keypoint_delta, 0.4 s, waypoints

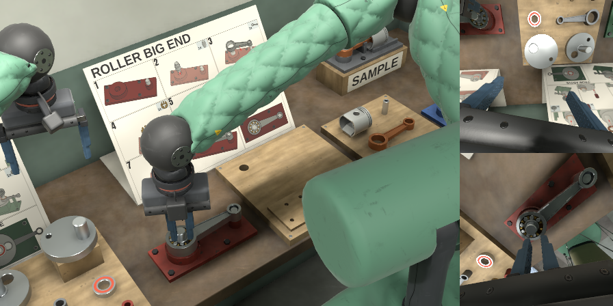R -127 804 721, 0 100 0, 100 0 10, 17. L -340 661 772, -5 100 0, -94 -5 -33, 110. Camera 1743, -3 65 76, 100 5 0

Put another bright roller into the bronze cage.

R567491541500499496498499507 L501500500500499499500500498
